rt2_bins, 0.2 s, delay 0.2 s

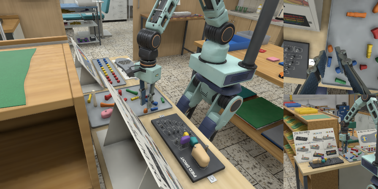R 479 116 921, 0 1 -100, 40 -92 -1, 26. Base. Camera 764 697 1389, -34 -76 -55, -92 39 3

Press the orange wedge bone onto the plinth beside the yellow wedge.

0 128 128 123 128 128 128 206 128 128 128
